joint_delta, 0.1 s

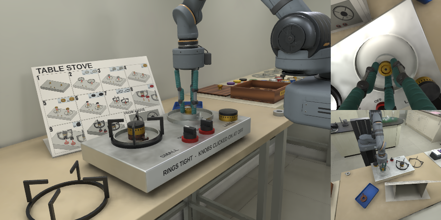R joints -63 68 31 110 -12 46 149, 483 108 103, 0 0 -100, 23 -97 0, 32. Torso joints 800. Camera -94 811 356, 68 -69 -27, -72 -69 -5

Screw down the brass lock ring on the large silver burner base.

R474530510480498511544468
